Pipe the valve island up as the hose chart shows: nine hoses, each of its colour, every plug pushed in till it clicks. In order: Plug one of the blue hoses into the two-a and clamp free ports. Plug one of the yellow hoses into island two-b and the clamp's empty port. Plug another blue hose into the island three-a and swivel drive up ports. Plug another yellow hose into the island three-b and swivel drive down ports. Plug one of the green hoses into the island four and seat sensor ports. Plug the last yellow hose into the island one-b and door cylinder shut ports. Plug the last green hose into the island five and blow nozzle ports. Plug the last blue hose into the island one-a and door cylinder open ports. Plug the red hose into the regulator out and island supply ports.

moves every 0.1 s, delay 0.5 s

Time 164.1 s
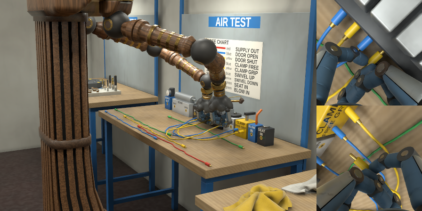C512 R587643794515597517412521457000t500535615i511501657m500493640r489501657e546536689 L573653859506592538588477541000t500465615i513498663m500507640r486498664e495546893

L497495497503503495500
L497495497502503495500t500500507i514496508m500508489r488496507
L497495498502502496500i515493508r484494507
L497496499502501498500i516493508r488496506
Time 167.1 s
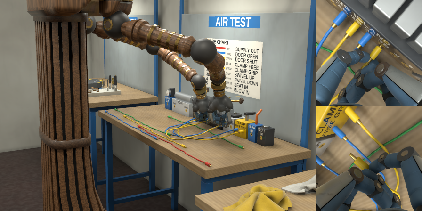C512 R586643794515597517412521457000t500535615i511501657m500493639r489501657e546536689 L572649857523587544587462531000t500465615i509497677m500507640r486498678e494543897

L511497509i489512494
L510497509t500501505i485512491
L509497508i485512491
Li485512491
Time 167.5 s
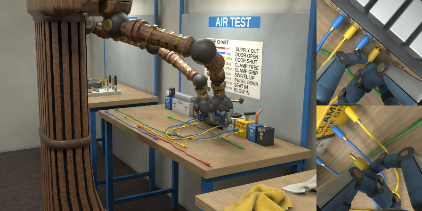C512 R586643794515597517412521457000t500535615i511501657m500493640r489501657e546536689 L574648858522587543587462531000t500465615i509492677m500507639r486492678e494542897

Li485512491
Lt500500506i485512491
L507498507
Li493506496m500504494
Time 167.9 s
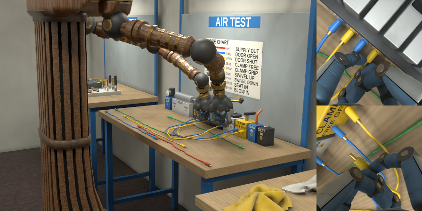C512 R586642794515597517412521457000t500535615i511501657m500493640r489501657e546536689 L576648859522588543588463531000t500465615i510489676m500507640r487489678e495541896

L503499505i496504498r508509497
L499500503
L493501500t500502503m500504494
L488502497r508508497
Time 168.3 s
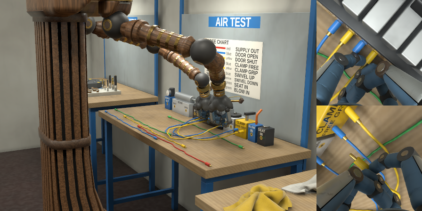C512 R586643794515597517412521457000t500535615i511501657m500493639r489501657e546536689 L577648859522588543588463531000t500465615i510487676m500508639r487486678e495541896

L487502496i494500497r508504496
L489501496
L492500496
Lt500500505i495498497r508500496
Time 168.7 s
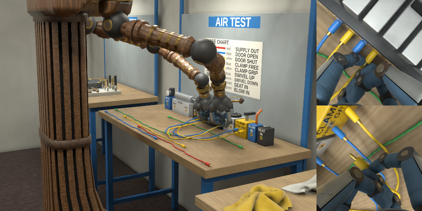C512 R587643794515597517412521457000t500535615i511501657m500493640r489501657e546536689 L576648859523587543587462531000t500465615i511487676m500507640r487488678e495541897

Lt500500506m500504494r508502496
Lt500500507r508503496
Lt500500507i503505500r497500500
Li503505500
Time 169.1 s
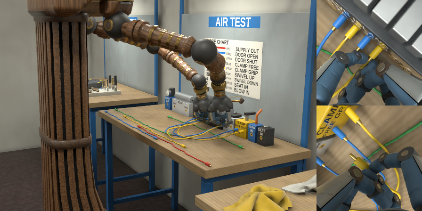C512 R587643794515597517412521457000t500535615i511501657m500493639r489501657e546536689 L573648858523587544587461531000t500466614i510493677m500508639r487496679e494542898

Lt500501503i503505500m500504494r497497500
Lt500502502i503502500r497499500
Li503501500r497502500
Lt500501503i503500500r497503500
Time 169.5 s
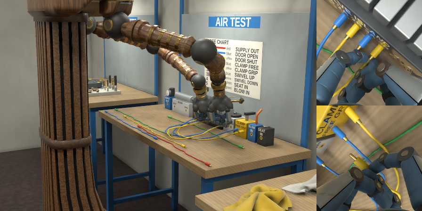C512 R587643794515597517412521457000t500535615i511501657m500493640r489501657e546536689 L572649858523587544587461531000t500465615i510495677m500507640r487498679e494542898

Lt500500504i503500500r497503500
Lt500500505i503500500m500504494r497501500
Lt500500506i503500500r497501500
Lt500500507i503500500r497500500
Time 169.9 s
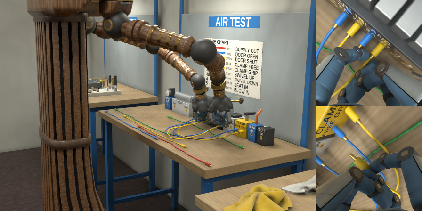C512 R586643794515597517412521457000t500535615i511501657m500493639r489501657e546536689 L572649857523587544587461531000t500466614i514500677m500507639r484496678e494542898

Li503500500r497500500
Li503500500m500504494r497500500
Lt500502503i503500500m500504494r497500500
Li505500500m500506492r495500500
